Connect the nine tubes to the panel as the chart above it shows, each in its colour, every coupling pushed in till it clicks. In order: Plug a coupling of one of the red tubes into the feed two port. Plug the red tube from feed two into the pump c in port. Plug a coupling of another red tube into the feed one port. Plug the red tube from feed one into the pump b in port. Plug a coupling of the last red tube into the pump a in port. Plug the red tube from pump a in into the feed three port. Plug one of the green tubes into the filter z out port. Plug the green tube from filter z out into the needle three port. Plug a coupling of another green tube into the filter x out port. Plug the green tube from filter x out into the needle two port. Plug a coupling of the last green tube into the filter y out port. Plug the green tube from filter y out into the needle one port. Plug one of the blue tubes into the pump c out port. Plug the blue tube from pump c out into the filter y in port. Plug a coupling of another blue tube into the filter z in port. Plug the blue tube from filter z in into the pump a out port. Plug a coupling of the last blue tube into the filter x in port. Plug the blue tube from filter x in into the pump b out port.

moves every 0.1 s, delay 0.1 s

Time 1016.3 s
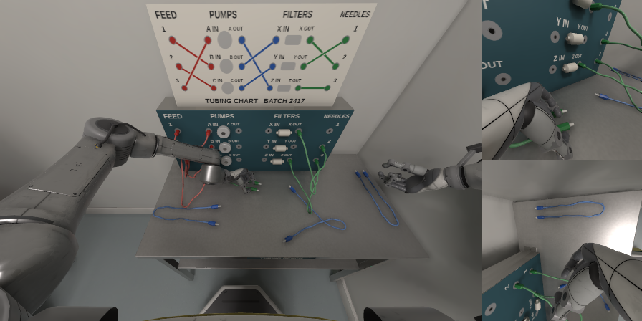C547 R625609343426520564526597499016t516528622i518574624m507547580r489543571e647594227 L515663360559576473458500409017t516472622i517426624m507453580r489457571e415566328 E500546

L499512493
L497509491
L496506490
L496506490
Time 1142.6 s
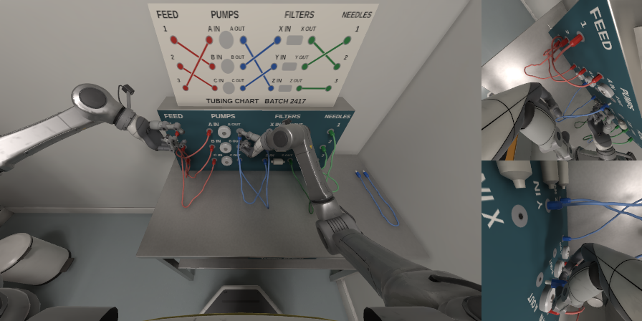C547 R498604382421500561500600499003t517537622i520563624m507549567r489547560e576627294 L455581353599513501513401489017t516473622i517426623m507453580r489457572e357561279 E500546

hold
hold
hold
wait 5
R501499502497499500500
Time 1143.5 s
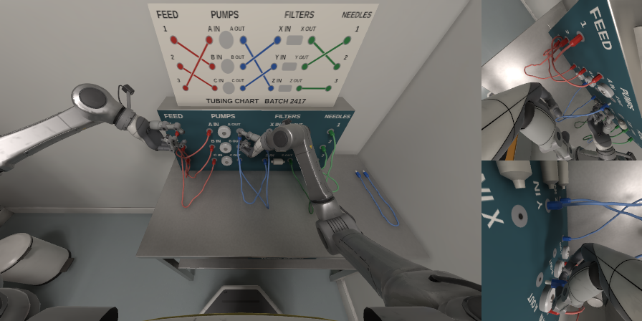C547 R498604382421500561500600499003t517537622i520563624m507548568r489547560e576627294 L455581353599513501513401489017t516473622i517426623m507453580r489457572e357561279 E500546

R500499506494498500500
R500499508494497500500
R500499508496498500500
R501499507
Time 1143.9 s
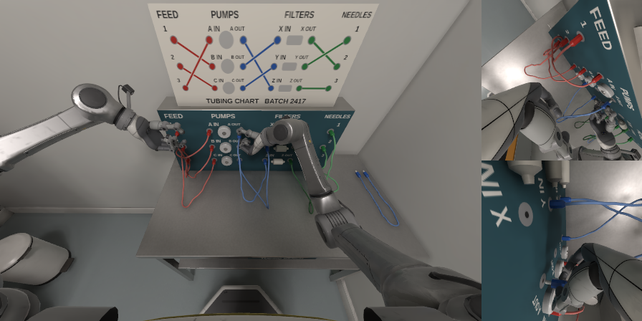C547 R498604384419505558500600492003t517537622i520563624m507548568r489547560e575625297 L455581353599513501513401489017t516473622i517426623m507453580r489457572e358561279 E500546

R501498506
R502499508
R501499510t501513495i502486493r500500501
R501499511t501516494i502484491
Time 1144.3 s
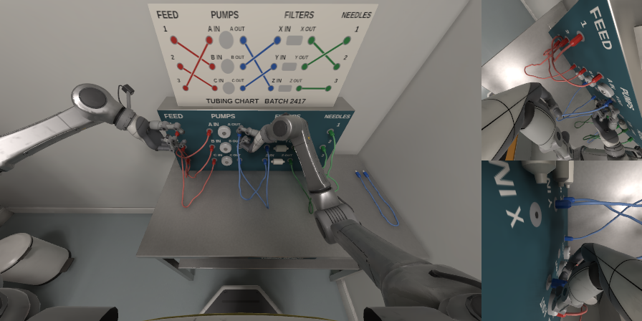C547 R498604388419505558500600491003t517537622i520563624m507548568r489547560e575623300 L455581353599513501513401489017t516473622i517426623m507453580r489457572e357561279 E500546

R501499511t502518493i503482490
R501499509t502521492i504480488
R501499505t502523491i505478487
R501499500t502525490i505476485e496501499
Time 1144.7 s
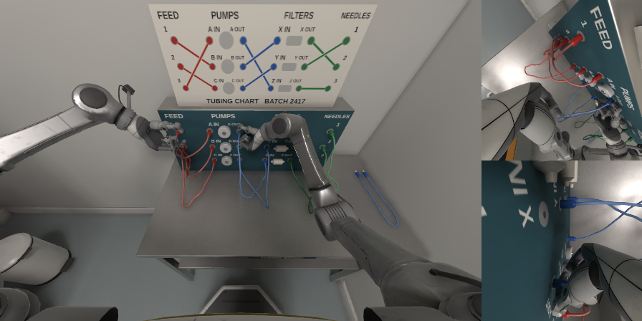C546 R498604390419505558500600491002t518537621i519563623m507548568r489547560e574621302 L455581353599513501513401489017t516473622i517426623m507453580r489457572e358562280 E500546

R501499495t503525490
R501499494t502525489
Rt502523490i504478487
Rt502524490i504477486
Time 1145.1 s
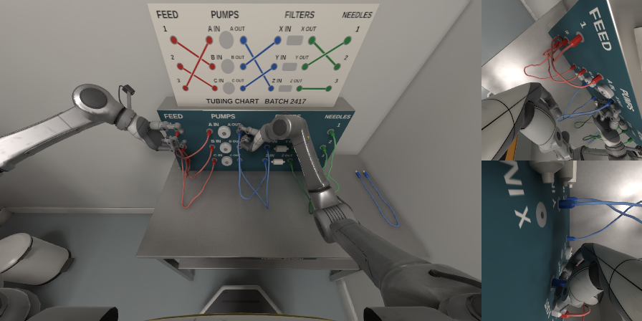C547 R498604388419505559500600492002t518537622i519563623m507548568r489547560e574622299 L455582353599513501513401489017t516473622i517426623m507453580r489457572e358562279 E500546

Rt503525489i505476485
Rt503525489
Rt503525489
Rt502524489i505476485
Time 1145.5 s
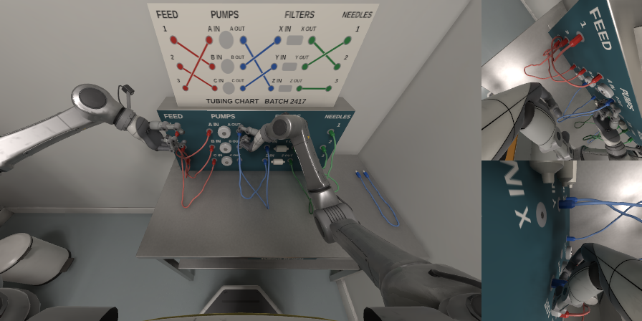C547 R498604388419505558500600492002t518538622i519563623m507548568r489547560e574622299 L455581352599513501513401489017t516473622i517426623m507453580r489457572e357561278 E500546

R501499496t501516493i503485491m500499503r500499502
Rt499501499i500500498m500498508r500497507
Rt499491500i499510500m500499508r500498507
Rt498490500i498511500m500500506r500499506
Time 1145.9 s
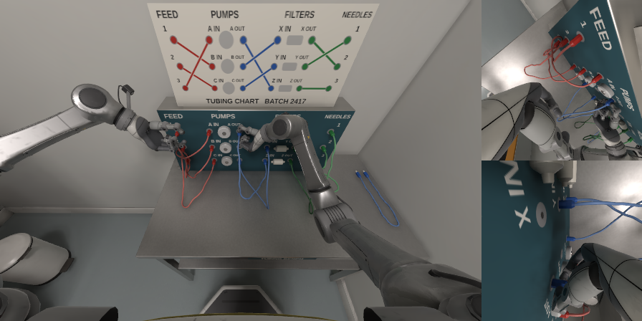C547 R498604388419505558500600492003t517536622i519564623m507547573r489544565e574622299 L455581352599513501513401489017t516473622i517426623m507453580r489457572e357561278 E500546

Rt499490501i499510501r500500505
Rt499496500i499503500m500500504
Rt500500501
R501499499t500501500i500499500
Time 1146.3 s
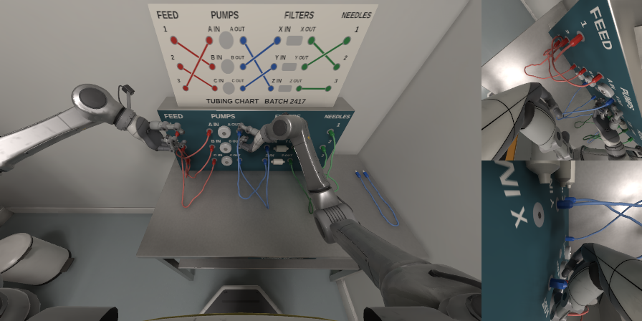C547 R498604388419505558500600492018t516526622i517575624m507547579r489544571e574623300 L455581353599513501513401489017t516473622i517426623m507453580r489457572e357561279 E500546

R504499495
R508498490r500499500
R514497480499500499500
R520493470497500497500
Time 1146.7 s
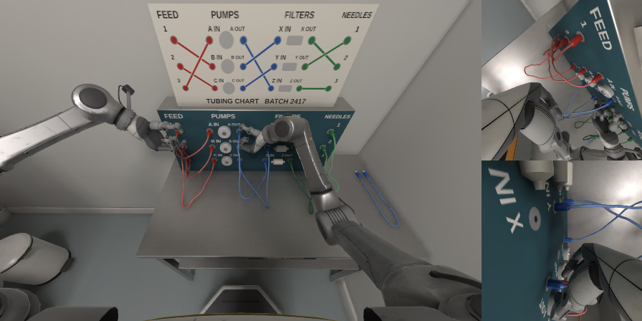C547 R500604385419506558501600491017t516527622i517574624m507547580r489543571e576623299 L455581353599513501513401489017t516473622i517426623m507453580r489457572e358561279 E500546

R527483462493500492500e519494502
R532472459488501486500e531472520
R535462461484502480500e546440541
R540457465481501476500e554414548
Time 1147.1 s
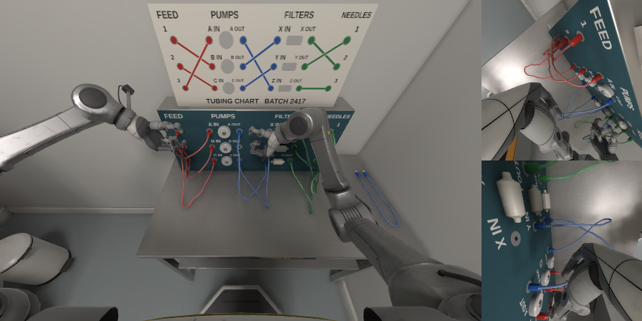C547 R511597370422524558514597479017t516527622i517574624m507547580r489543571e585620300 L455581353599513501513401489017t516473622i517426623m507453580r489457572e357562279 E500546

R547460471481499476500e554406538
R553464476483497477500e551407522
R559471479485494478500e550413505
R563476481486492479500e550417491
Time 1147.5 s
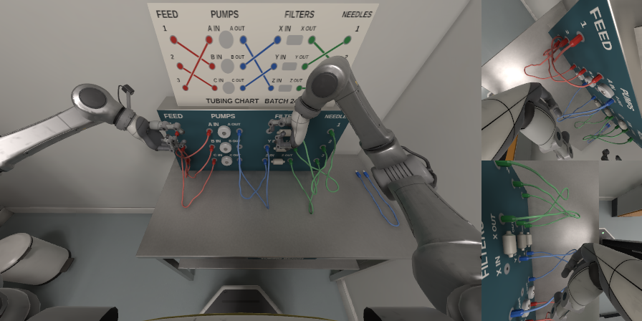C547 R531583358436561547545579459017t516527622i517574624m507547580r489543571e607584314 L455581353599513501513401489017t516473622i517426623m507453580r489457572e357561279 E500546

R566484484489492481500e548424478
R566491487492491482500e543432470
R567499488494490483500e539439463 Le502501504
R566507490496490485500e532447460
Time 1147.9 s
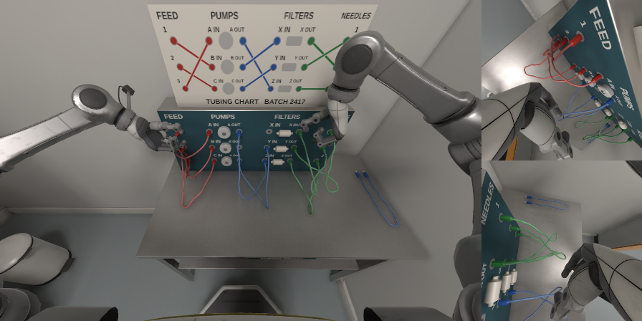C547 R558579352451582531569557457017t516527622i517574624m507547580r489543571e628553306 L455582353599513501513401489017t516473622i517426623m507453580r489457572e357562279 E500546

R565511492498489485500e527455459
R564514494500489486500e522467461
R562520497502491487500e518484466
R561526502504491488500
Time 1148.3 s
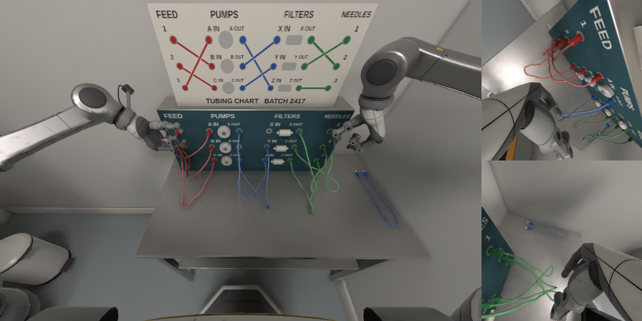C547 R589586349466591523587539469017t516527622i517574624m507547580r489543571e643532285 L455581353599513501513401489017t516473622i517426623m507453580r489457572e357561279 E500546

R560531505505491488500
R558533507505492488500
R556534509507493489500
R554536511509493489500
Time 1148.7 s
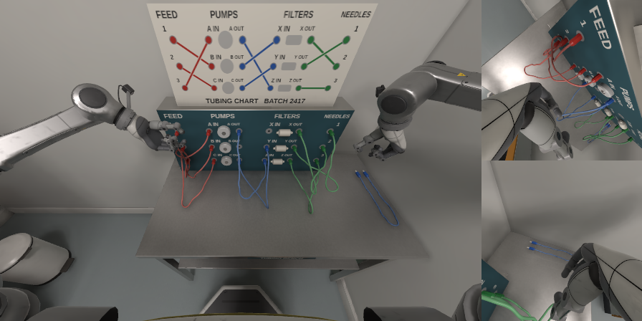C547 R611598352477594524594528481017t516527622i517574624m507547580r489543571e647533276 L455581353599513501513401489017t516473622i517426623m507453580r489457572e357561279 E500546

R551539514511493489500
R548541517512494490500
R547543519513495491500
R545544520514495491500
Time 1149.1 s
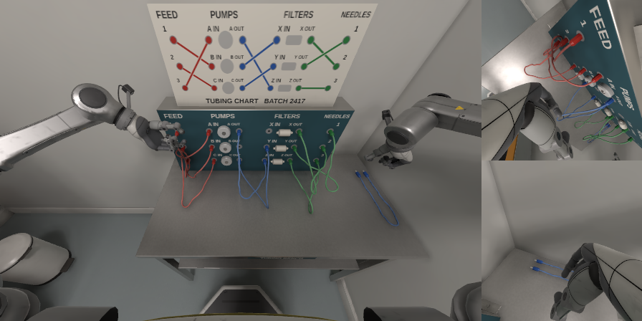C547 R634615359487593536598516494017t516527622i517574624m507547580r489543571e650537269 L455581353599513501513401489017t516473622i517426623m507453580r489457572e357561279 E500546

R541548520515495491500
R536551521516496492500
R529555522517498494500e496537516
R523556520517499495500e493542518
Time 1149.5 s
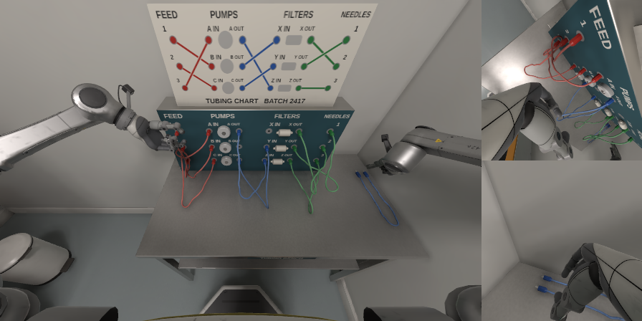C547 R651636369494585552600505503017t516527622i517574624m507547580r489543571e651546270 L455581353599513501513401489017t516473622i517426623m507453580r489457572e357561279 E500546

R515553516514499496500e491542518
R509546510509499498500e490540516
R503533506506500499500
R499520501
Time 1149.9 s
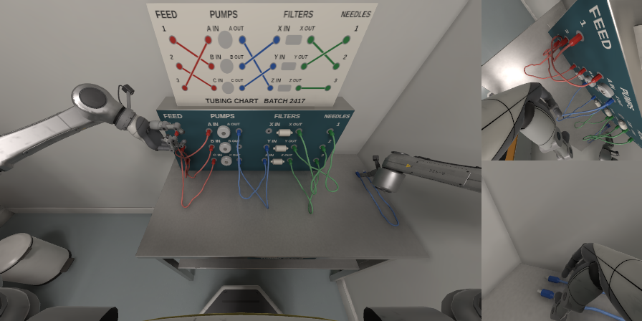C547 R658656375495576564600500506017t516527622i517574624m507547580r489543571e648561275 L455581353599513501513401489017t516473622i517426623m507453580r489457572e357561279 E500546

R497509500
hold
hold
hold
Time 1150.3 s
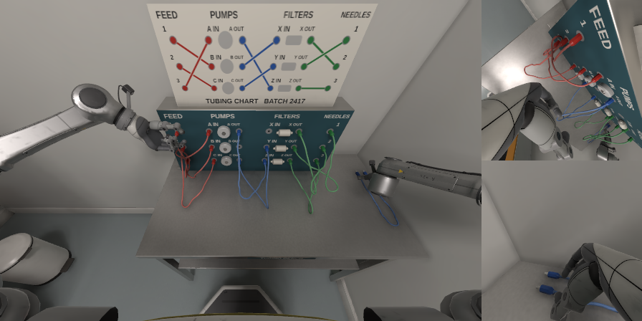C547 R658660376496575566600500506017t516527622i517574624m507547580r489543571e647566277 L455581353599513501513401489017t516473622i517426623m507453580r489457572e357561279 E500546

hold
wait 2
R498498499
hold
hold
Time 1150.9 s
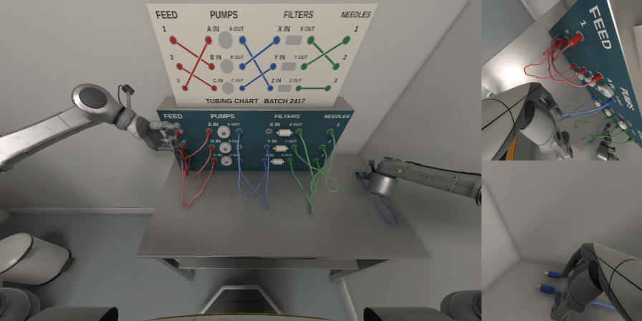C547 R657660376496575566600500506017t516527622i517574624m507547580r489543571e647566277 L455581353599513501513401489017t516473622i517426623m507453580r489457572e357561279 E500546

hold
R500501505
R501502512
R502505520499499500500
R503507523
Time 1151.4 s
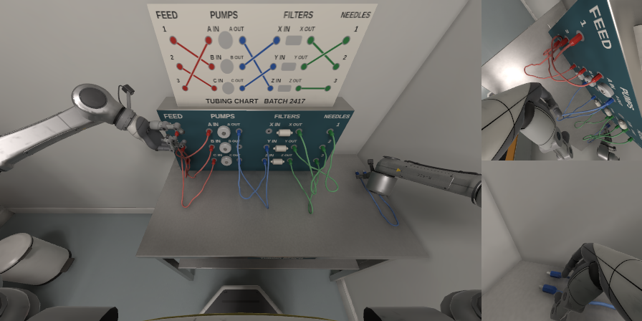C547 R657661378496575566600500506017t516527622i517574624m507547580r489543571e645568279 L455581353599513501513401489017t516473622i517426623m507453580r489457572e357561279 E500546

R501510517500499500500
R500512509
R498512502
R495511499
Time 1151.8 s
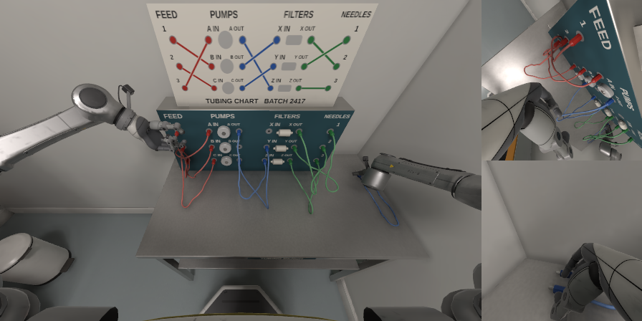C547 R658666386495575565600501507017t516527622i517574624m507547580r489543571e641574285 L455581353599513501513401489017t516473622i517426623m507453580r489457572e357561279 E500546

R494508498
R493507499
R495506499
R497504499
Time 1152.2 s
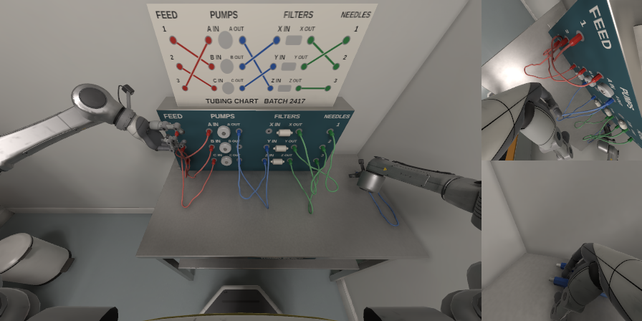C547 R656670386495575566600500507017t516527622i517574624m507547580r489543571e640576285 L455581353599513501513401489017t516473622i517426623m507453580r489457572e357561279 E500546

Rr500501500
R499502499
hold
hold
R501502499t500503500i500497500
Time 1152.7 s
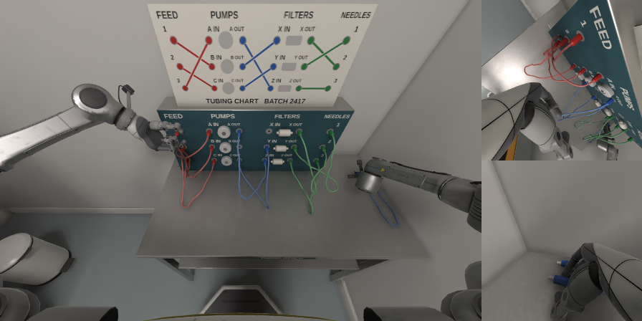C547 R656670386495575566600500507016t516528622i517574623m507547580r489544571e639577286 L455581353599513501513401489017t516473622i517426623m507453580r489457572e357561279 E500546

R502501499t501504500i501495500
R503501498
R504501499t501504500i501495500
Rt500504500i500495500
